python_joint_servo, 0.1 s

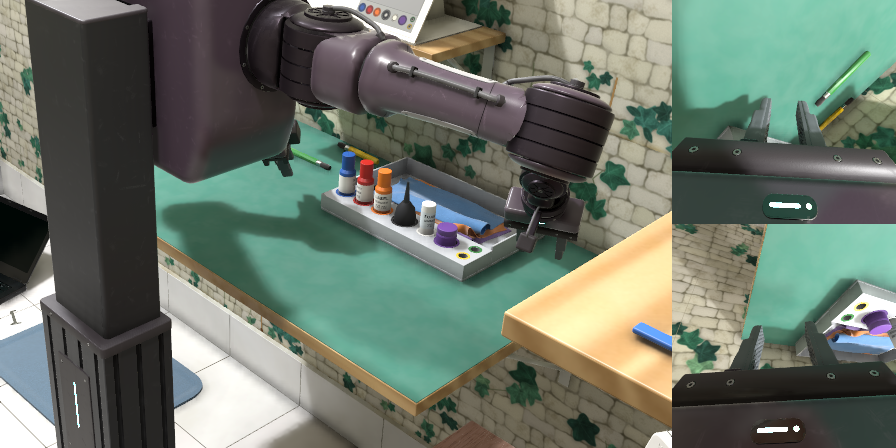R joints 86 83 -111 114 -36 -11 88, 484 -321 121, 46 21 -86, -42 91 0, 47. L joints 58 59 -89 117 -56 -57 85, 454 242 72, 51 18 -84, 60 62 50, 28. Torso joints 809. Base. Camera -694 -990 852, 64 61 -48, 71 -71 5
right.servo_j([1.496, 1.442, -1.930, 1.983, -0.633, -0.196, 1.544])
right.gripper.move(0.047)
left.servo_j([1.011, 1.029, -1.555, 2.050, -0.986, -1.003, 1.481])
left.gripper.move(0.028)
torso.move(0.809)
base.move(0.000, 0.000, 0.000)

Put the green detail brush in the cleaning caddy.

left.servo_j([1.021, 1.072, -1.590, 2.006, -0.878, -0.997, 1.329])
left.gripper.move(0.025)
